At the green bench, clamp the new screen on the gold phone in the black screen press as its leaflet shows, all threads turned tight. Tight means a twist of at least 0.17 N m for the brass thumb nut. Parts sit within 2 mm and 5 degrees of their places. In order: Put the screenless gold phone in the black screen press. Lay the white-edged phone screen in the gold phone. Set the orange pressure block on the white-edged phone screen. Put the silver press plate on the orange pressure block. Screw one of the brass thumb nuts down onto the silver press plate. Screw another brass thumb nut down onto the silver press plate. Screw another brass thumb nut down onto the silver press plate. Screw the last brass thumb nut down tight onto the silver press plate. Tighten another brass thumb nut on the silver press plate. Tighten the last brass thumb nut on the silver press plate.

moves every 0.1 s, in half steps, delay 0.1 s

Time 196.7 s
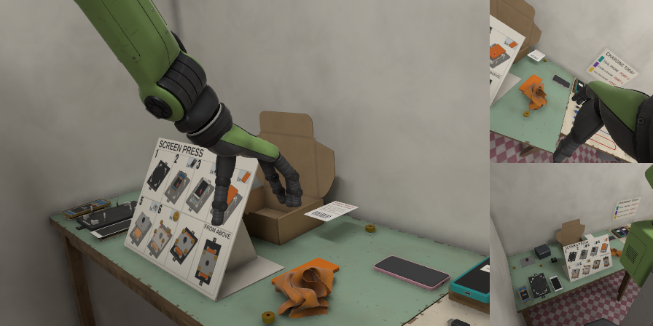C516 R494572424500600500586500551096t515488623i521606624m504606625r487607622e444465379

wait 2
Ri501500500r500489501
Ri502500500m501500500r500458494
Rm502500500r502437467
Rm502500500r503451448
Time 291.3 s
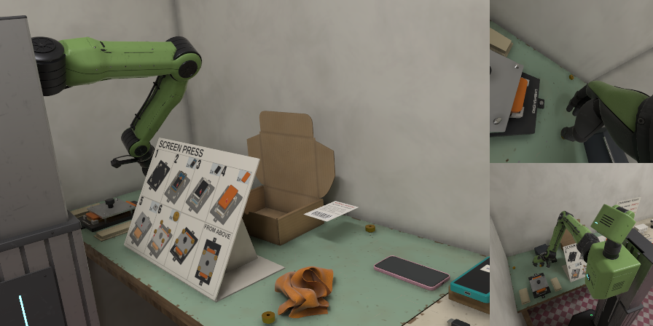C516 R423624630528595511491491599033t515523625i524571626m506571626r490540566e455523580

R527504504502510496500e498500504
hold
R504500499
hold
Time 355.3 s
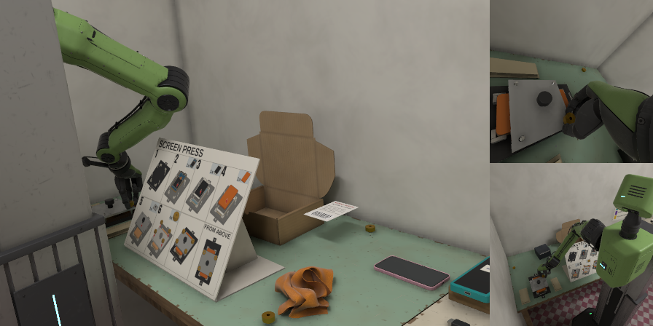C516 R398627612500600498522502597019t515530625i524563626m506563626r490541564e449539555

R497500499504616498500t501504499m500499500r500500497
R497500499504576498500t503503499r500501499
R500500500501532497500m500498499
R500500500499508498500m500496498
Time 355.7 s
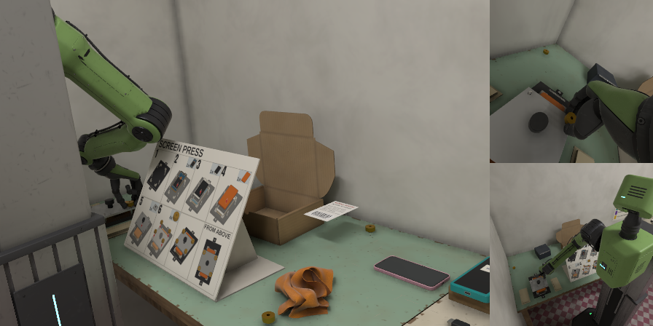C516 R398627612500600501576499565019t514531624i524564625m506565626r490541562e435556551

Rt502506499i499497499m500495498
Rt502509498i499495499m500494498r500500498
R500500500500492500500t501507498i499496499m500495498
R503500501499452503500t500502500i500499500m500498500r500500499
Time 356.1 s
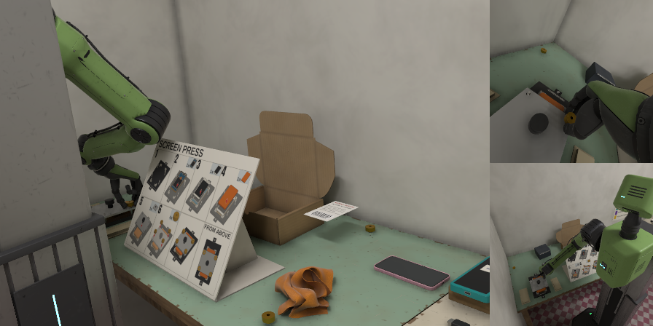C516 R398627612501600500576499565018t515531624i524564625m506564626r490541561e434557551

R503500501497406503500t501500500m500498499r500499506
R503500501496382502500t500505499i500497499m500497499r500499504
R502500499496392502500t500510497i499496499m500496498r500500499
R500500500498474501500m500497499r500500497
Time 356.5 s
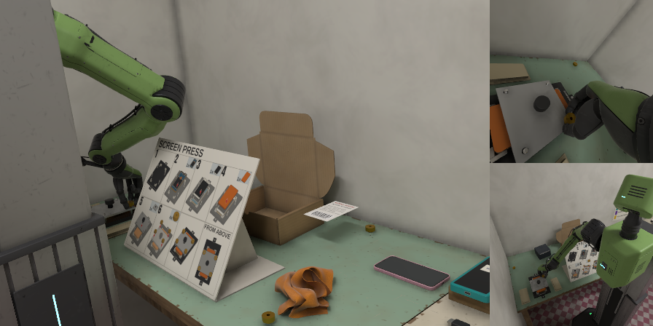C516 R398627612500600498516502599019t516530624i524564625m506563625r490540564e449540555

R500500500502562499500t499509498r500500497
R498500501504614498500i500497499m500497499r500500497
R497500499504610498500t500507498m500497499r500500498
R500500500502528499500t501502500i500499500m500499500r500500501
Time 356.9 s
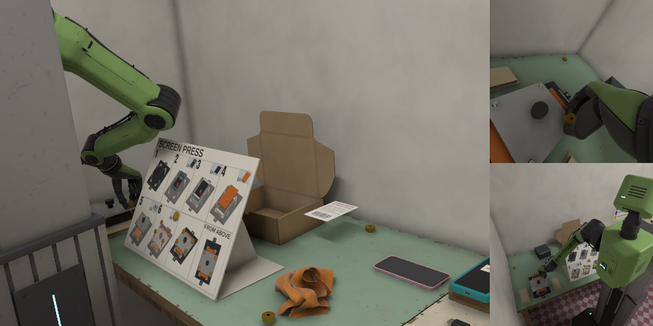C516 R398627612500600500560500580018t514531624i524563625m506564625r490540560e442550552

R503500501498438501500t502499500r500499506
R504500500496386500500
R502500499496392500500m500498499r500500504
R498500501498472501500t499502500m500498499
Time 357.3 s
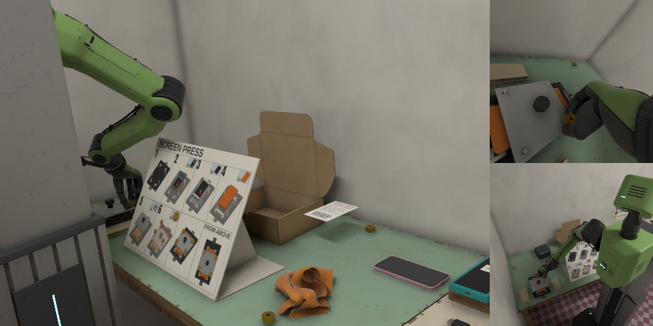C516 R398627612501600499524501597021t516529625i524564626m506564626r490539565e446545553

R498500501503562501500
R496500500504612500500t500507498i500497499m500497499r500501499
R495500498504608498500r500500498
R497500499499528498500t501501500i500499500m500499500r500500499
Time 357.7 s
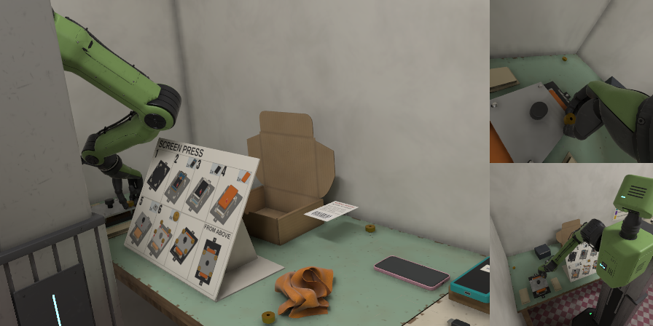C516 R398627612500600500560500580019t514530624i524563625m506564625r490540565e442549552

R501500502497438499500t501501500i499500500m500499500r500500501
R504500500496388502500t501505499i499497499m500495498r500500501
R501500497496392502500t500511497i499495499m500495498r500500497
R501500497498472501500r500500497
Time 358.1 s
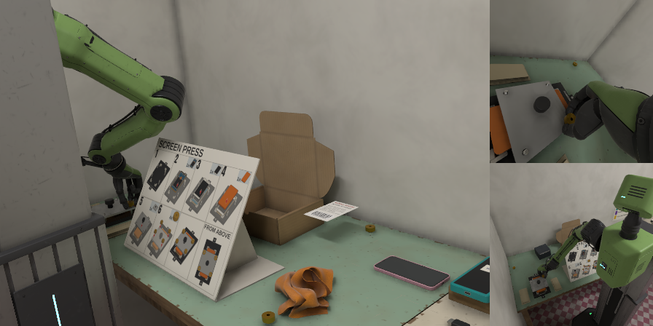C516 R398627612500600499524501597019t516530624i524563625m506564625r490540565e446545553

R500500500502562499500t498509497r500500497
R500500500504614498500t497509498i500497499r500500497
R499500498504608498500t499507499m500497499r500500498
R502500499500528500500t501502500i500499500m500499500r500500501
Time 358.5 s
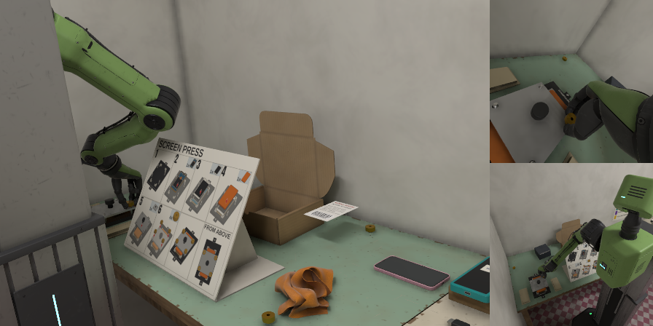C516 R398627612500600500561500580018t513531624i524563625m506564625r490540561e442550552

R503500501497438499500t502500500i499500500r500500506
R504500500496386500500t503500500m500497499
R502500499496390502500m500497499
R501500497498470501500i500499500
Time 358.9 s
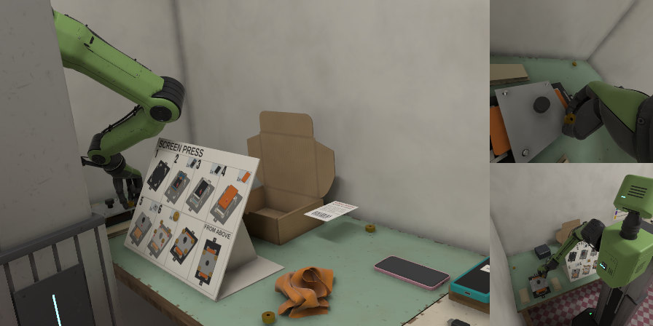C516 R398627612500600499525501597020t516529625i523564626m506564625r490540566e445545553

R497500499502560499500t499503500
R497500499504612498500
R497500497504606498500t500499500i500504500m500504500
R500500500500528500500t501498499
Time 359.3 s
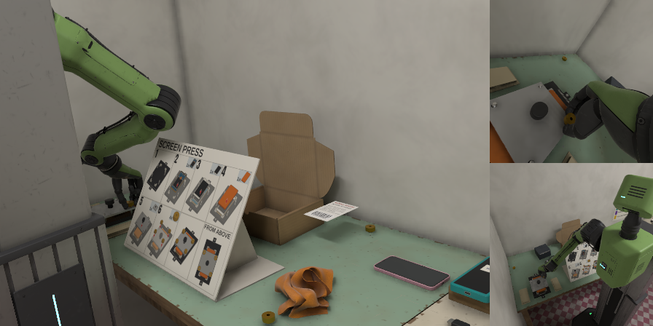C516 R398627612500600500560500580020t514529625i524564626m506564626r490540566e442550552

R503502501498438501500t501502499i500498499m500498499
R507500501496388500500t501503499m500495499
R504500498496392502500t500504500i500497500m500496500
R497500499498470501500t500507498m500499499r500500499
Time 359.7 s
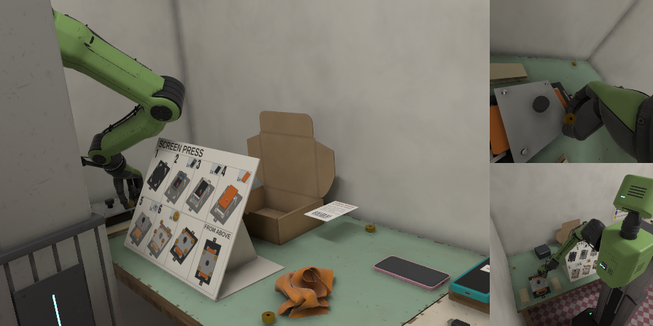C516 R399627612501600499525501597023t516528624i524568626m506563625r490540566e446545553

R491500500503560501500t500509498i500492498m500499499r500500497
R490498498504614500500t500510497i499492498m500499499
R493498499504608498500t502509498i499495499m500498500
R495498502500528500500t504502500i500501501m500499500r500500501
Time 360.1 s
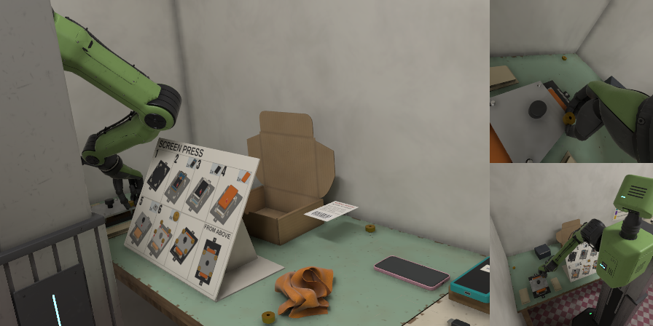C516 R398627612500600500560500580018t511531623i524564625m506563624r490540564e442549552

R497500503498440501500t504500501i500499500m500501501r500500503
R500500504496388502500t505505499i500495498m500498499r500500501
R500500500496392502500t503512497i499493498m500495499r500500497
R497500499499474503500t501512497r500500497
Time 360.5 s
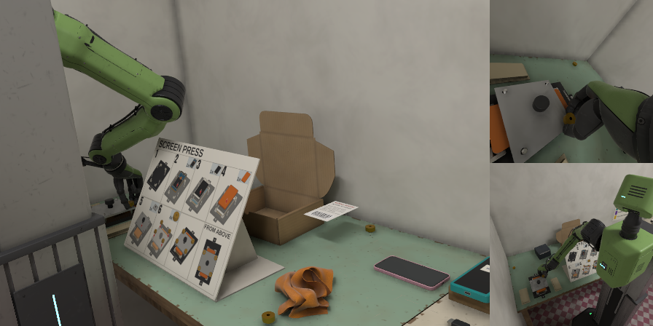C516 R399627612501600498524501597021t516529624i523568626m506562624r490540565e446545553

R491500500503562501500t500513496m500497499r500500497
R489500500504614500500m500500499r500500497
R489498500504616500500t505510497i500496498
R492498501504578498500t507508498i500498499r500500497
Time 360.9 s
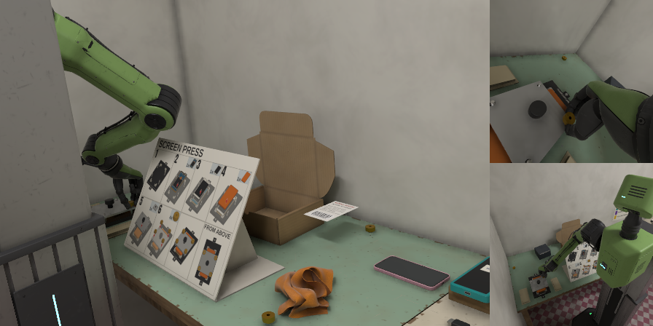C516 R399627612500600500560500580016t511532623i524564626m506561624r490540561e442549552

Rt508507499m500497499r500501497
Rt508510498i499495499m500495498
Rt508512497i499494499m500495498
R495500504t506509498i499495499m500496499r500501499
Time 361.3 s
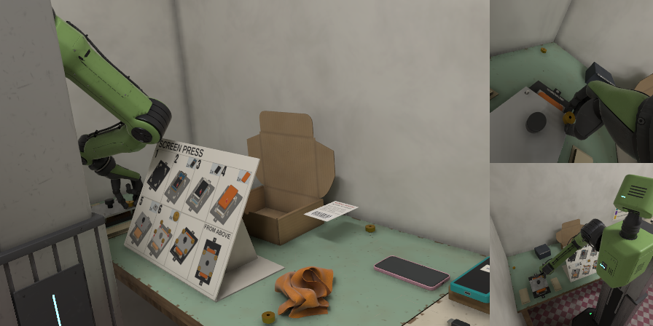C516 R398627611501600500577499564017t513532624i524565625m506561624r490541557e434557551

Rt501503499i500499499m500499499r499500500
Rt499499500i500501500m500501500r500499501
Rt499497500i500502500m500503500r500499501
Rt500496500i500503500m500504500
Rt501496500i500503500m500503500
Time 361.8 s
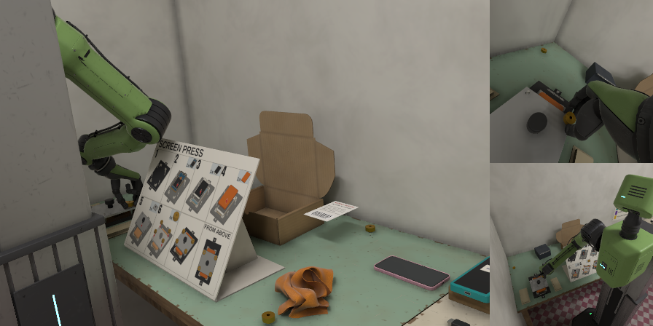C516 R398627612501600500577499564020t511530624i524566626m506563624r490541558e434557551

Rm500502500
Rt501497500
R500498500
R500494500
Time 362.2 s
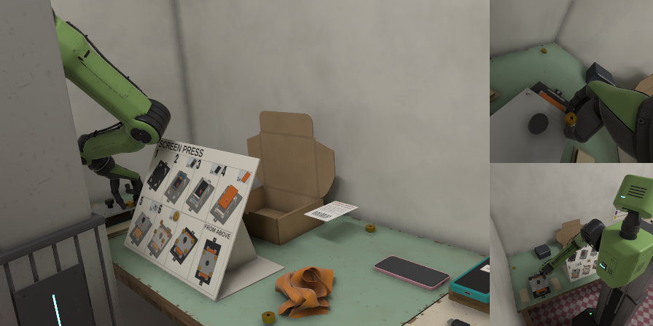C516 R398627612501600501577499564027t512526623i524569625m506567624r490541558e434557552

R500486500502500499500r500500501
R499478498504500498500t501499501m500501501r500500504
R499470498503500497500t502499501m500502501r500499506
R499468498503500497500r500500506
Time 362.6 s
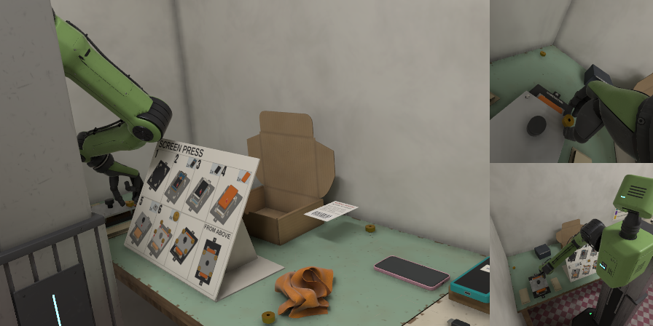C516 R398624612502600502577497564029t513525624i524569625m506567625r490541560e435556552

R500468500503500497500t502500500r500500504
R500480500m500501500
hold
R500500500500500500500
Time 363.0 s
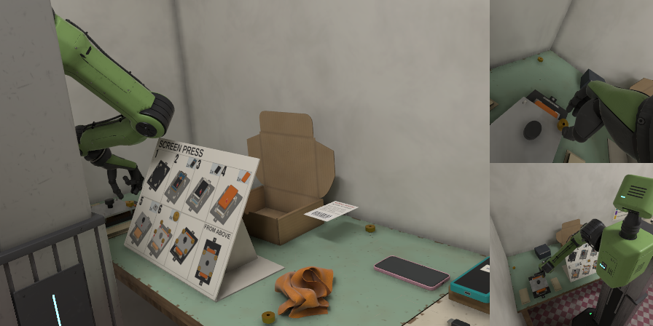C516 R398619612504600504577494564030t515525624i524569625m506569625r490540566e437554554

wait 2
R499496498
R499486498e500488500
R500480500e500480500
R500484500e500482500
R500494500
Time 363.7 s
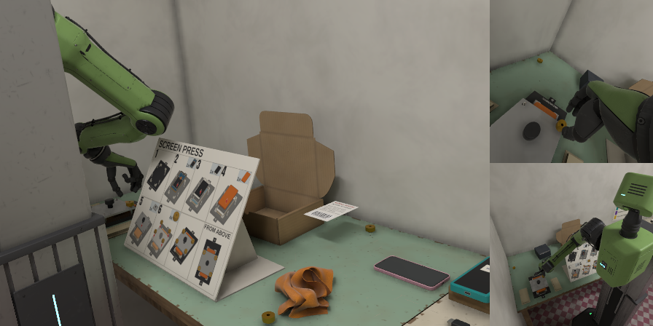C516 R398617612504600504577494564030t515525624i524569625m506569625r490540566e437552554

hold
hold
B504500500
B515500500
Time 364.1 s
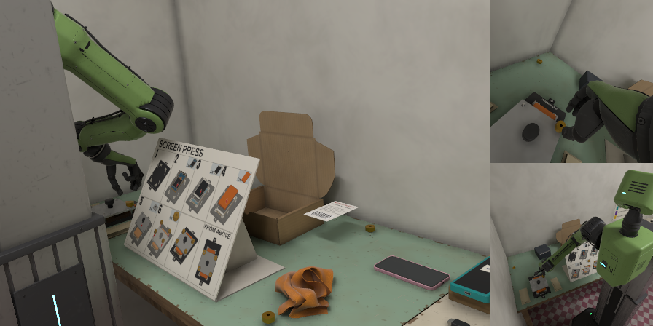C516 R398616612504600504577494564030t515525624i524569625m506569625r490540566e436551554

B526500500
B529500501
B519500501
hold
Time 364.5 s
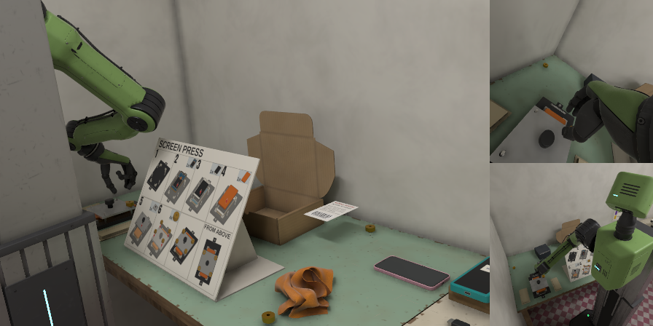C516 R390616620505600504577494564030t515525624i524569625m506569625r490540566e429551561

hold
hold
hold
hold
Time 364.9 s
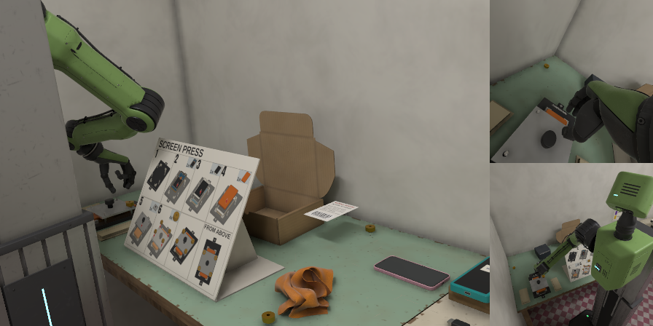C516 R391616618504600504577494564030t515525624i524569625m506569625r490540566e429551560

hold
hold
hold
hold
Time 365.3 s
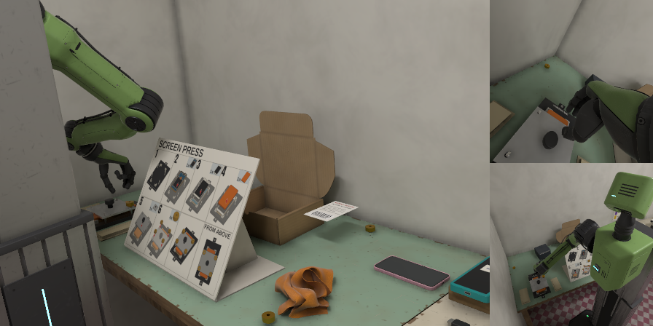C516 R391616619504600504577494564030t515525624i524569625m506569625r490540566e429551560

hold
R503502501500486500500
R508502499498470501500
R511502495498452501500
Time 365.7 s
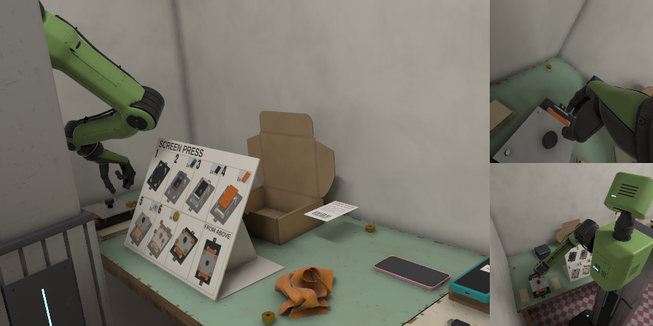C516 R391616619504600504573494568030t515525624i524569625m506569625r490540566e430550560

R510502493497440503500
R509502491495434502500
R507502490492434501500
R507504490489434500500
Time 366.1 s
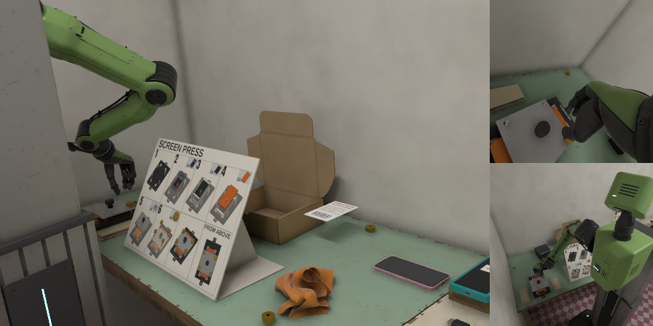C516 R393617617501600503538497592030t515525624i524569625m506569625r490540566e441536563

R507504490487436499500
R505504491485436496500
R505504491486436493500
R506504493486436489500
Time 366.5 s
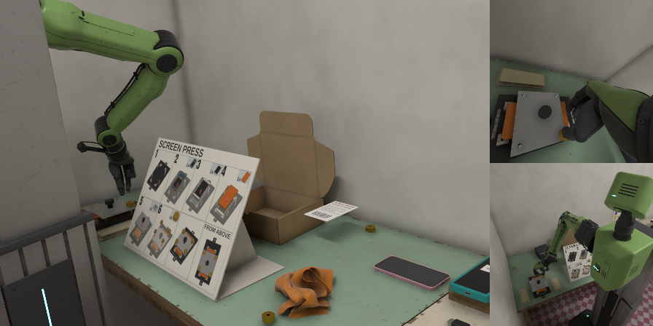C516 R394617616504600495493506600030t515525624i524569625m506569625r490540566e445518574

R506504493488438488500
R504504494488438488500
R505504491490436487500
R505502491493436485500
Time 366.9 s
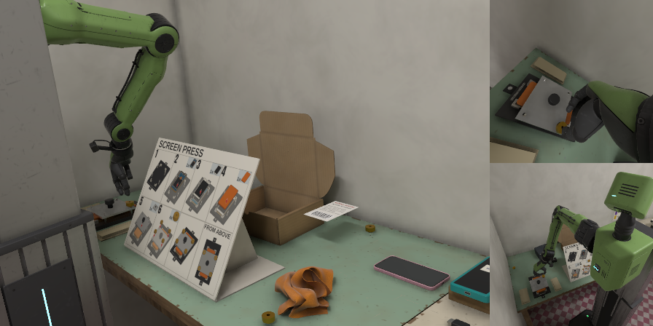C516 R396618614516598490451516586030t515525624i524569625m506569625r490540566e442507584

R504502489498438486500
R502502490501450488500
R503502492503466492500
R503500497501482497500
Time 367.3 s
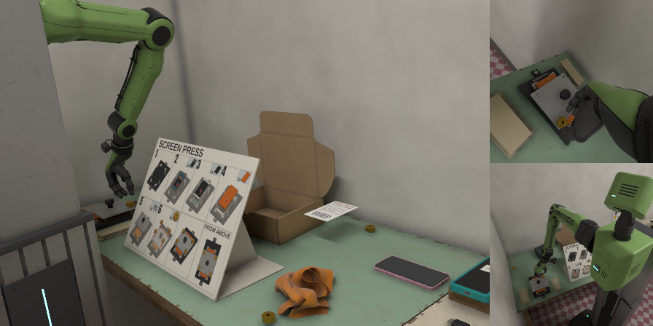C516 R397619612528596498423523560030t515525624i524569625m506569625r490540566e438503589

R502500499
R500500500500500500500
hold
hold
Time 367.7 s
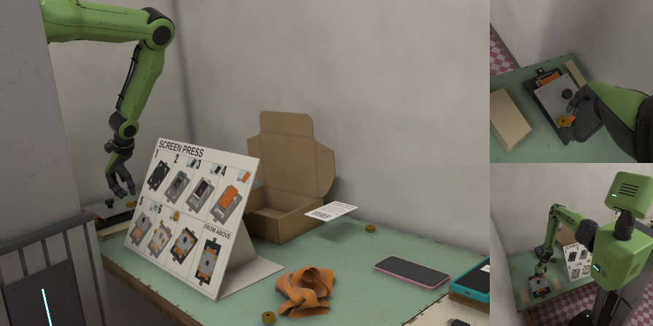C516 R397619612528596500421523556030t515525624i524569625m506569625r490540566e439503589

R502508504492502512500
R502514505484502527500
R509514505481502535500
R512508501484502533500
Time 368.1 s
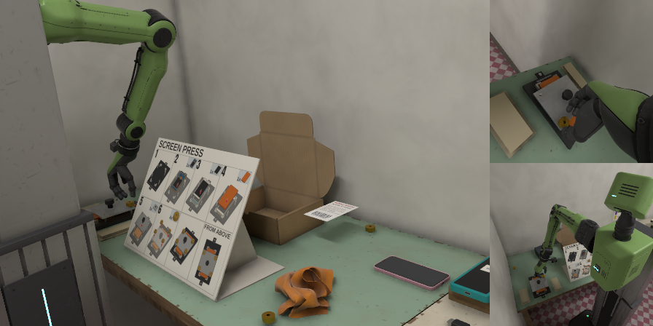C516 R397621613517598493419518555030t515525624i524569625m506569625r490540566e440504587

R508512499497502523500
R503518497510502513500
R500520496514500507500
R501516497512500503500
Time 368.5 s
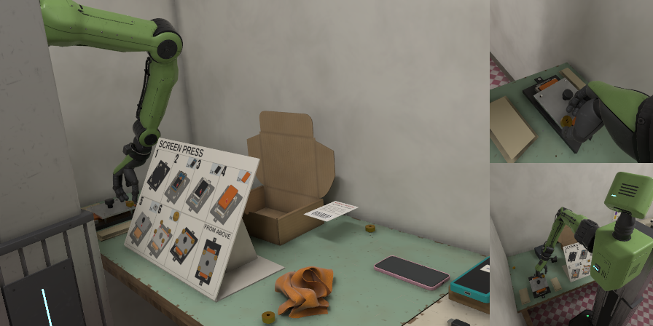C516 R398624612502600493417506556030t515525624i524569625m506569625r490540566e444511579

R499512498507500501500
R499510498505500502500
R499506498503500501500
hold
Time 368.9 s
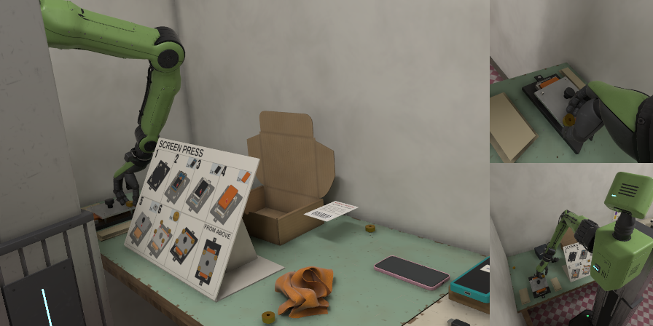C516 R398626612500600498417501556030t515525624i524569625m506569625r490540566e446516573

hold
Rt500503500i500495500m500496500
Rt500504500m500495500
Rt500504500i500494500m500495500
Rt500504500m500496500
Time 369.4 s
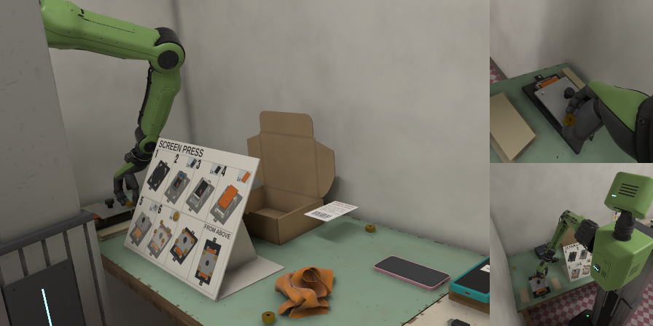C516 R398626612500600498417501556024t515527624i524565626m506566625r490540566e446517573

R500500500t500504500
Rt500506499i499496499m500497499
Rt501514496i499492497m500494497r500500497
Rt502517494i499491497m500492496
Rt502514495i499493497m500493497r500500497
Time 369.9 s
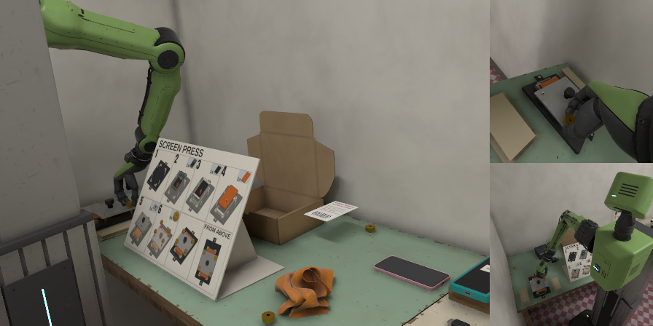C516 R398626612500600498417501556018t515530624i524563625m506563625r490540565e446517573

Rt502515495i498491497m500492497r500500497
Ri498491498
Rt502516495i498490498m499491497r500500497
hold
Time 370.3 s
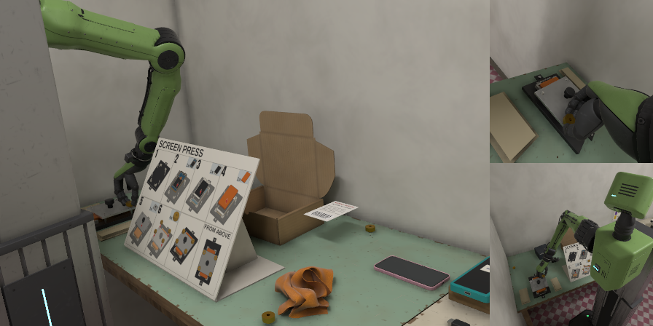C516 R398626612500600498417501556017t515531624i524562625m507563625r490540561e446517573

R498500501499508498500t502515496i499491497r500501497
R497504503492542493500t501514496i499492497m500493497
R497502503488578488500t501513497i499493498m500494498r500501498
R498502501492600488500t501513497i499495499m500496499r500501499
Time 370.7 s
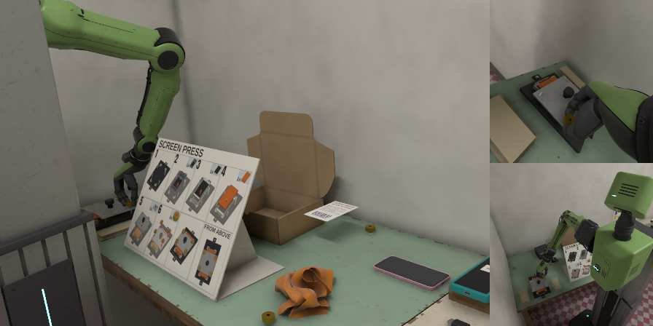C516 R398626612502600496424504565017t515529624i524561625m506562625r490541557e446517572

R502500499499604492500t502513497r500501499
R503500497505604496500t502512497i499496499r500501499
R503502497508604499500t502510498i499497499m500497499
R501502497511606500500t501508498
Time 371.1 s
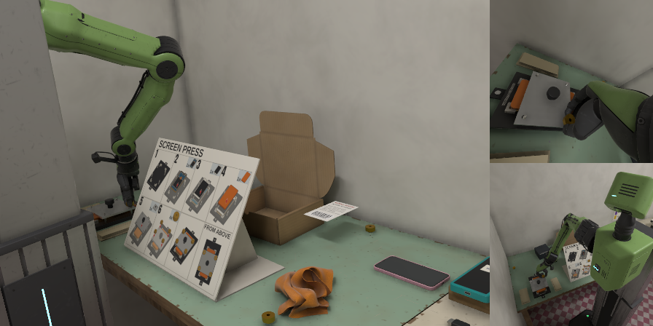C516 R398626612502600492495508600018t515529624i524562626m506562625r490543556e446528563

R501502497511606500500t501507498i499497499m500498499r500500501
R499502498510604498500t501506498
R497502499511604495500m500497499r500500502
R497500499509604491500t501508498i499494498m500495498
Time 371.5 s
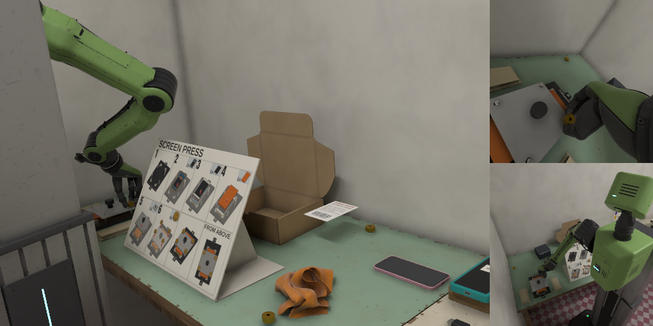C516 R398626612499600498556502583018t515530624i524562626m506563625r490543556e439542556

R497500497510598489500t502511497i499493498m500494498r499500500
R497500497507562492500t502513497i498492498m500493498r500500499
R497500499503524497500i498491497m500492497
Rt502510497
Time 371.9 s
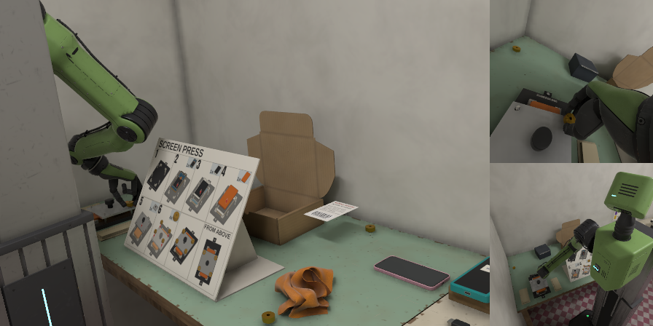C516 R398627612505600504594494533017t515532624i524563626m506564626r490543557e425557555

R500500500500500500500r500501499
Rt501507498i499494498m500494498r500500499
Rt500503500i500498500m500498500r500499500
Rt499500500i500501500m500501500r500499501
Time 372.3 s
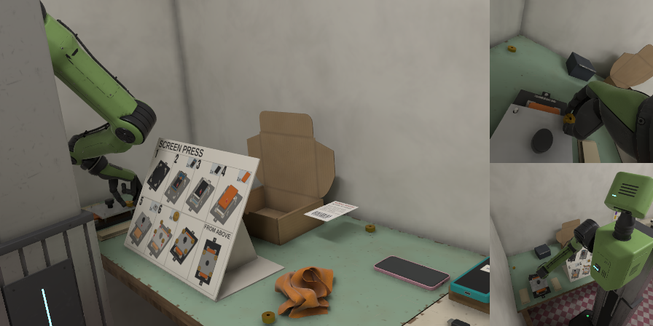C516 R398626612506600504595493532017t516531624i524563626m506564625r490543556e424557556

Rt500498500i500502500m500502500r500500501
Rt500497500i499503500m500503500
hold
Rt500499500
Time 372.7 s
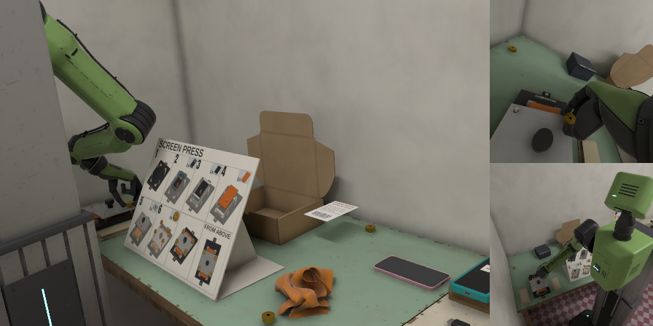C516 R397627612506600504595493532024t515528624i524567626m507568626r490543557e424557556

Rt500499500i500502499m500500499r500499503
R502500499498492501500t500499500i500501499r500499505
R505500502494452505500t500498500r500498506
R505498502489408509500i500499500r500499505
R503498501487382510500r500499504
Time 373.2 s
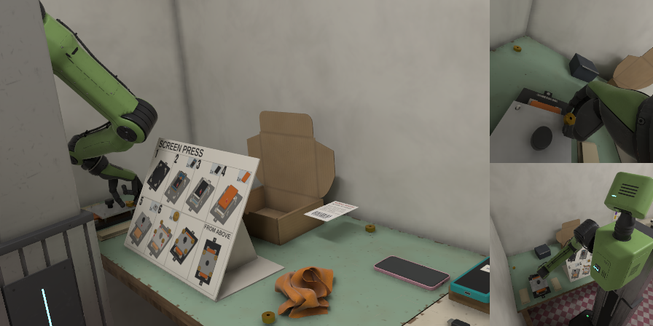C516 R398627612504600503590495544026t515527624i524568625m506568625r490541562e427555555

R500500500488376508500
R498500501486374504500
R496500502487376501500
R496500502489376500500
